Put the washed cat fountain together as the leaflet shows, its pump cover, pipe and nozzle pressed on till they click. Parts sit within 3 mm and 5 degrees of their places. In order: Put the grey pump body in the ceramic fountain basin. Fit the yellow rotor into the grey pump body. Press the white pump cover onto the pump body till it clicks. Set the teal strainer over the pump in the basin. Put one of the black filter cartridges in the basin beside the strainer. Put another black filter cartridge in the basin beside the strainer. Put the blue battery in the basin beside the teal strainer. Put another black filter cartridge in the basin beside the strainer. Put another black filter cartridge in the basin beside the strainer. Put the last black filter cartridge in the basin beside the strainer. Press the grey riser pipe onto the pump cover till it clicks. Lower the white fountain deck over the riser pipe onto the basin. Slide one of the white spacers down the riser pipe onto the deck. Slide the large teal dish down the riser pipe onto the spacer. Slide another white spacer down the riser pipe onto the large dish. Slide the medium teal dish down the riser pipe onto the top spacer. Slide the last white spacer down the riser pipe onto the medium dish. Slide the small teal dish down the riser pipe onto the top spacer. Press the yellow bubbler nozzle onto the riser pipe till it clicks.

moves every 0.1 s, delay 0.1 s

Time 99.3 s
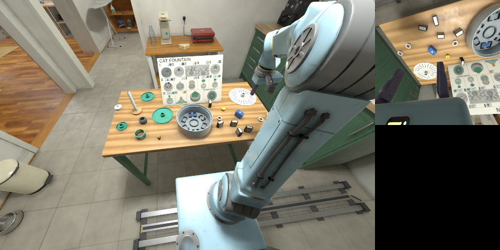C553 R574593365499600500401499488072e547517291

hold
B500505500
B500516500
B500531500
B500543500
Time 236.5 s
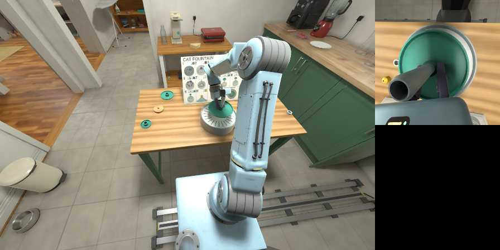C553 R543629375521582447407499463026e548541335

R500505500
hold
hold
R500501500500500500510
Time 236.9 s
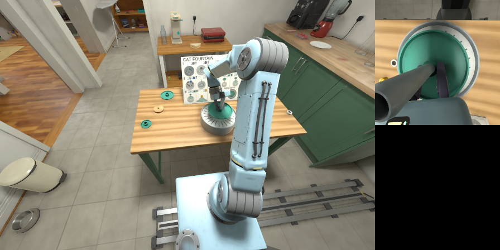C553 R543630375521582447407500463026e548541336

hold
hold
hold
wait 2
R498493503
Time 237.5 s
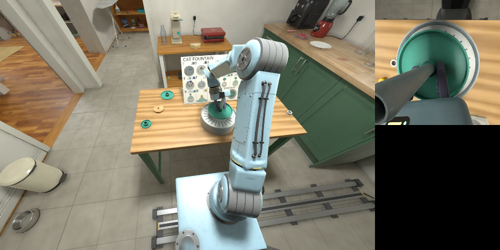C553 R543630375521582447407500463036e548541336

R495484506
R493473513
R494465520500500500504
R501470526
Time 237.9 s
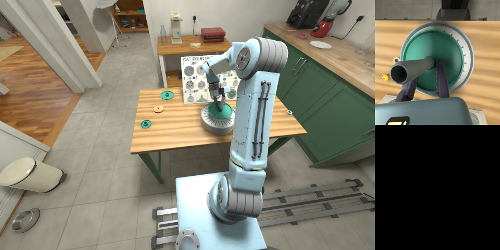C553 R541621379521582447407500463036e545541335

R512481530
R528500532
R542516528
R553524515499500500500
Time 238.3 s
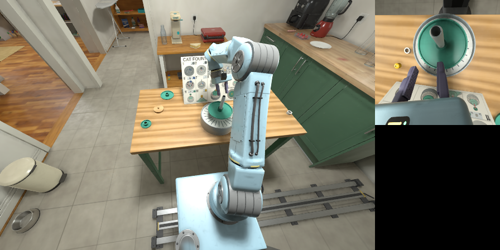C553 R549616392521582447407500463040e548549343

R556526499
R555527485e533501495
R550528478
R539534478
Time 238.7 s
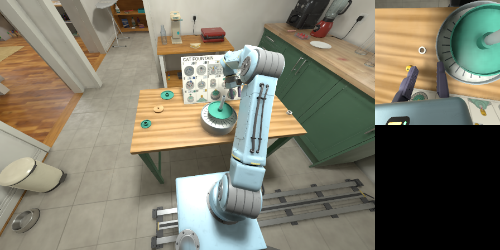C553 R572628390520582446407499463040e561551342

R528540483
R516540491
R507535496
R501525499500499500500
